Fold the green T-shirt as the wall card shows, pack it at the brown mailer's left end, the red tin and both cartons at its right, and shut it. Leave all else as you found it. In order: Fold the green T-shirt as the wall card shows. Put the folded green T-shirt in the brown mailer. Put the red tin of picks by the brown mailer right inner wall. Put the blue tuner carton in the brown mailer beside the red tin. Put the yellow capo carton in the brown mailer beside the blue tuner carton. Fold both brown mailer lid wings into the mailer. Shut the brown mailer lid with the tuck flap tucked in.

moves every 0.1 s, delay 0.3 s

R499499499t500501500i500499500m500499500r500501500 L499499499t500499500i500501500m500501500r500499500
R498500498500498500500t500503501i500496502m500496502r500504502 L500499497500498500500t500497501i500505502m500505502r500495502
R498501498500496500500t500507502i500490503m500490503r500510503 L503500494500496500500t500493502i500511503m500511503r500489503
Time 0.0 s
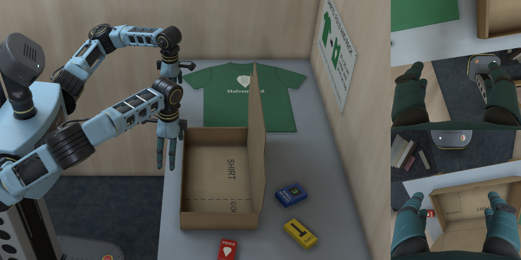C542 R479751508500600500518500598112t519434631i519566631m481566631r481434631e423698456 L476764602500600500482500402112t519566631i519434631m481434631r481566631e412730638

R497503496500492500500t500504501i500494502m500494502r500506502 L507501490500492500500t500495501i500507502m500507502r500493502
R497504495500489500500t500513503i500480504m500480504r500520504 L511501487500489500500t500486503i500521504m500521504r500479504
R496505493500486500500t500501499i500501498m500501498r500499498 L514501484500486500500t500500499i500497499m500497499r500503499
R496506493500484500500t500500498i500503497m500503497r500497497 L516501481500484499500t500494501i500509501m500509501r500490501
R496506492500483500500t500497497i500507496m500507496r500493496 L517501479500483499500t500503497i500493496m500493496r500507496
R496507492500482500500t500501499i500502498m500502498r500498498 L518501479500482499500t500500498
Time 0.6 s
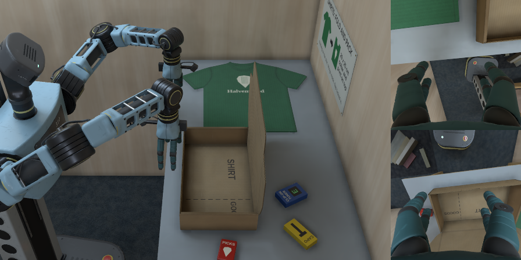C542 R479752507500600500511500599100t519441633i519557634m481557634r481443634e423698454 L479765600499600500489500401099t519558633i519444634m481444634r481556634e414728636

R495507493500482500500t500504500i500498499m500498499r500502499 L518501479500482500500t500501498i500495497m500495497r500505497
R495507493500482500500t500505500i500496500m500496500r500504500 L518502479500482500500t500497499i500500498m500500498r500500498
R495507493500482500500i500496500m500496500r500504500 L518502479500482499500t500495500i500503499m500503499r500497499
R496507492500482500500t500504500i500496500m500496500r500504500 L518502479500482499500t500495500i500504500m500504500r500496500
R496506492500482500500t500504500i500496500m500496500r500504500 L518501479500482499500t500495500i500505500m500505500r500495500
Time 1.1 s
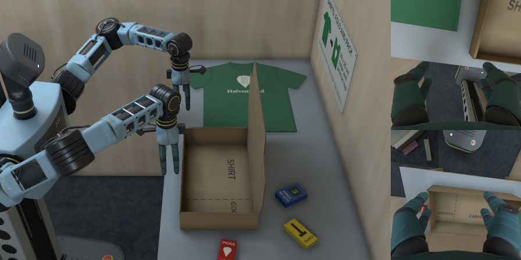C542 R478755504500600500486500599098t519443631i519557631m481557631r481443631e423699450 L486766592500600500514500401097t519556631i519443632m481443632r481556632e422721631

R496506492501482500500t500504500i500496500m500496500r500504500 L518501479500482499500t500495500i500505500m500505500r500495500
R495507492500482500500t500504500i500496500m500496500r500504500 L518502479500482499500t500495500i500505500m500505500r500495500
R496507492500482500500t500504500i500495500m500495500r500505500 L518502479500482499500t500495500i500505500m500505500r500495500
R495507493500482500500t500504500 L518502479500482500500t500495500i500505500m500505500r500495500
R496506493500482500500t500504500i500495500m500495500r500505500 L519501479500482499500t500495500i500505500m500505500r500495500
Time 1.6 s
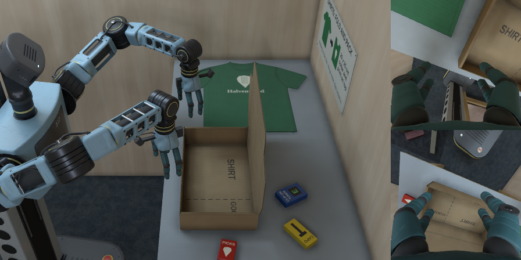C542 R476758501500600500458500591085t519450631i519552631m481552631r481449631e423701445 L495767582500600501542501409083t519549631i519449631m481449631r481551631e431715622

R495507492500482500500t500504500i500496500m500496500r500504500 L518501479500482499500t500495500i500505500m500505500r500495500
R496507492500483500500t500505500i500495500m500495500r500505500 L518501479500483499500t500495500i500505500m500505500r500495500
R496507492500483500500t500505500i500491500m500490500r500509500 L518502479500482499500t500495500i500505500m500505500r500495500
R496506493500482500500t500505500i500494500m500494500r500506500 L518502479500482500500t500495500i500505500m500505500r500495500
R496506493500483500500t500505500 L517502480499483499500t500495500i500505500m500505500r500495500
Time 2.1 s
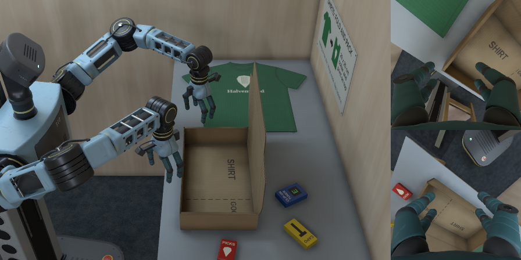C542 R475761499500600500438500578074t519456631i519546631m481546631r481454631e423702442 L502768574500600501562501422071t519542631i519455631m481455631r481545631e438713615

R496506493500484500500t500505500i500495500m500495500r500505500 L516501481500484499500t500495500i500505500m500505500r500495500
R496505494500486500500t500505500i500495500r500505500 L514501483500486499500t500497500i500505500m500505500r500495500
R496504495500489500500t500504500m500495500 L511501486500489500500i500505500m500505500r500495500e509499480
R497502496500492500500t500502500 L507500491500493499500t500496500i500507500m500507500r500493500
Rt500509499i500487498m500487498r500513498 Lt500489498i500516497m500516497r500484497
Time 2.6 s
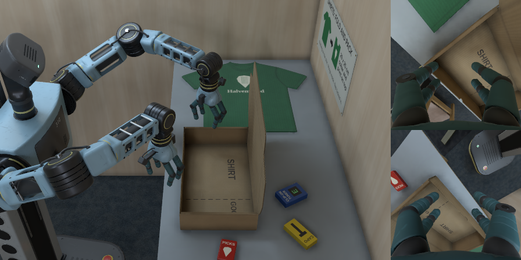C542 R474764496500600500419500559058t519464631i519538631m481538631r481462631e424705437 L511769565500600500581500442056t519534631i519462631m481462631r481538631e445712603

Rt500502500i500498500m500498500r500502500 Lt500497499i500505499m500505499r500495499
Rt500499500 Lt500503500i500498500m500498500r500502500
L499499499500500500500
hold
hold
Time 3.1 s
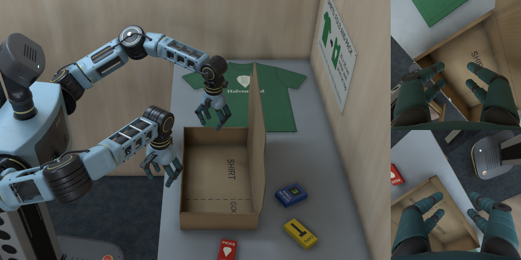C542 R473765494500600500414500551042t519471631i519529631m481529631r481471631e423705436 L514769562500600500586500448036t519526630i519474630m481474630r481526630e446712600

hold
hold
L497499500
R498499499
hold
L498498499
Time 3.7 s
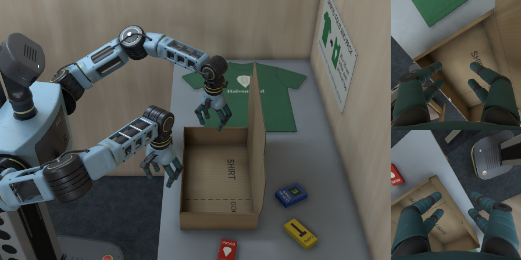C542 R473765495500600500414500551050t519467631i519533631m481532631r481467631e423705436 L514769562500600500586500448049t519533631i519468631m481468631r481532631e447712600

hold
hold
hold
B501501501
B506504507
L499500500 B514511519
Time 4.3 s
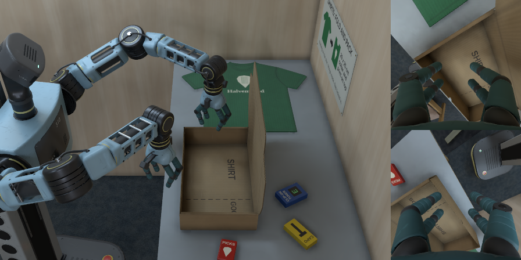C542 R473765494500600500414500551050t519467631i519533631m481532631r481467631e423705436 L513769562500600500586500449049t519533631i519468631m481468631r481532631e446712600

B524520533
B532528545
B540535555
B545540563
B549544569
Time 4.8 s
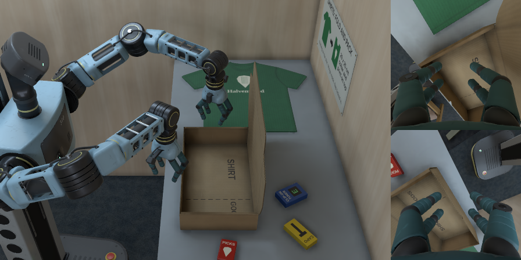C542 R481765505500600500411500545050t519467631i519533631m481532631r481467631e440705447 L517768575500600501589500454049t519533631i519468631m481468631r481532631e449712612

B550545572
B551545572
B549544569
B545541563
B540535556
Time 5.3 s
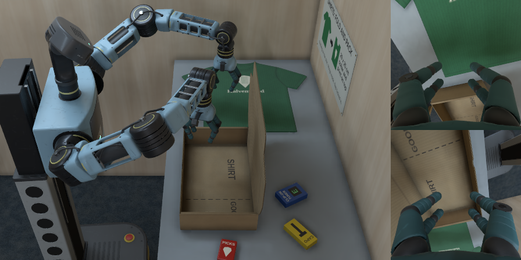C542 R506765547500600500403500526050t519467631i519533631m481532631r481467631e474705478 L526769623500600500597500474049t519533631i519468631m481468631r481532631e451712642

B533528546
B525521535
B515513522
B506505509
hold
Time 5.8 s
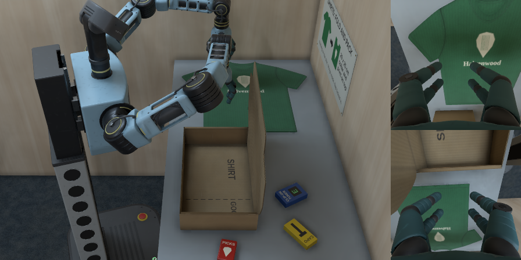C542 R521765596500600499400500504050t519467631i519533631m481532631r481467631e505705520 L524769674500600500600500495049t519533631i519468631m481468631r481532631e447711675

hold
hold
hold
hold
R499500499
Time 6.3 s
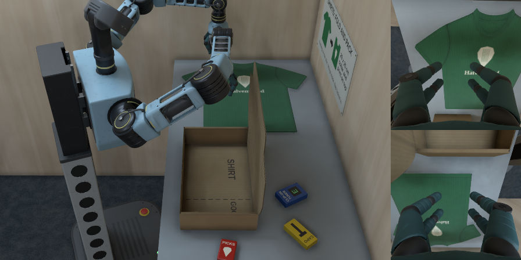C542 R522765603500600500400500500050t519467631i519533631m481532631r481467631e509705527 L522768681500600500600500499049t519533631i519468631m481468631r481532631e445711681

hold
hold
hold
hold
R501506499 L501505505
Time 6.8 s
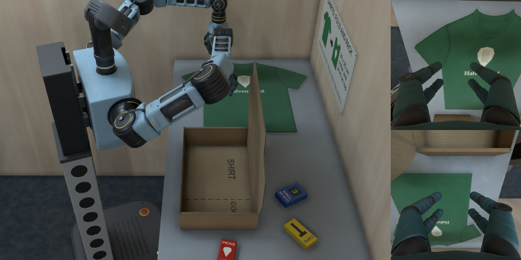C542 R522765603500600500400500500050t519467631i519533631m481532631r481467631e509705528 L522769682500600500600500499049t519533631i519468631m481468631r481532631e446712681

R502513498 L503511511
R505524496 L507521520
R507533496 L509529526
R508540496 L510535527
R507543496500501500500 L509538525
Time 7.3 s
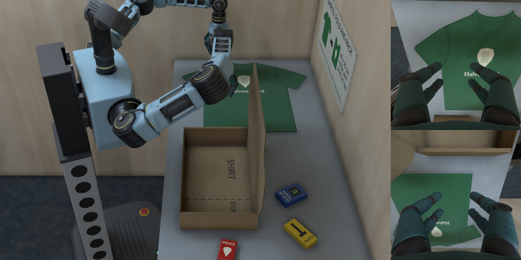C542 R523767603500600500400500500050t519467631i519533631m481532631r481467631e509706528 L523770684500600500600500499049t519533631i519468631m481468631r481532631e446712681

R506544496 L506540520
R504545496 L504540516
R503546496 L502541512
R502545497 L501541509
R501538497 L501536505
